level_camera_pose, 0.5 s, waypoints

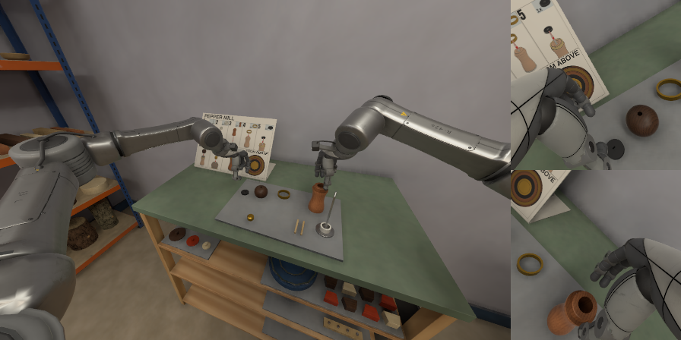R 230 321 490, 0 100 0, 12 0 99, 61, tips 12 13 134, 26 90 135, 7 90 135, -11 44 72. L -47 365 586, 20 98 -8, -45 2 -89, 24, tips 15 -22 122, 17 -79 124, 7 -47 80, -11 -43 71. Base. Head 17 30. Camera 462, 0 50 87, 100 0 0
R557580372500600500512500599061t500500500i500500500m500500500r500500500 L488591397520598492455502411024t500500500i500500500m500500500r500500500 B500500500 E500500

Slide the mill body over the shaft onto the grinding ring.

R557590373500600500511500599061t500501500m500499500r499500500 Li501499500m500500499
